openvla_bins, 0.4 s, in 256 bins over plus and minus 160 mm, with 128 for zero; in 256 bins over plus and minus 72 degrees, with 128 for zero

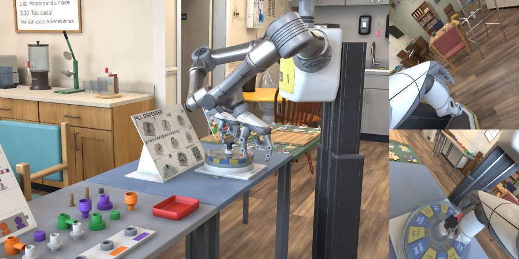R 155 51 2139, -1 98 20, 100 0 0, 19, tips 15 26 134, 17 73 135, 7 49 68, -11 47 60. L 202 88 1590, 0 98 20, -91 -8 42, 35, tips 13 -15 134, 16 -86 135, 7 -47 80, -11 -43 71. Base. Camera 600, 0 -98 -20

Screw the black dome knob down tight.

128 129 128 128 209 145 8 127 128 128 128 128 128 128 128 128 128 128 128 128 128 128 128 128 128 87 128 128 128 128 128 128 128 128 128 128 128 128 128 128 128
